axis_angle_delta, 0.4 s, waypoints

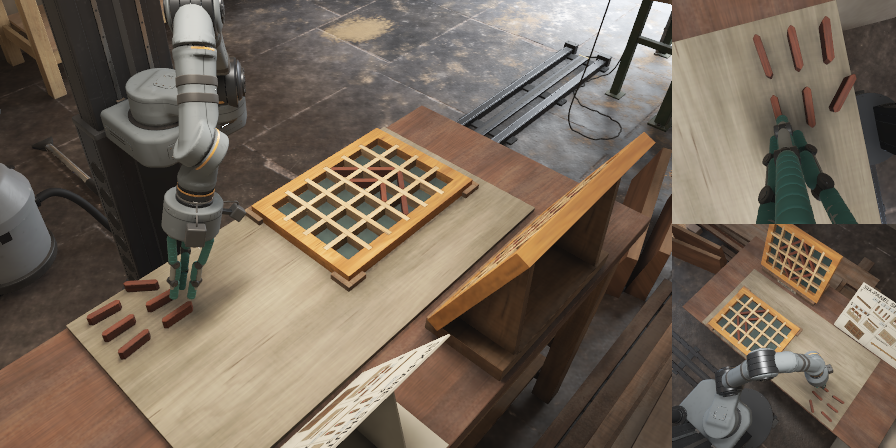R 459 -248 74, -1 -31 -95, -87 -46 16, 21. Base. Camera 1186 -592 963, -50 52 -69, 72 70 1

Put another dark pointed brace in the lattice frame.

position: 0.4 -3.0 -1.0; rotation: -0.31 -0.23 0.92 1.6
base: 0.0 0.0 0.0
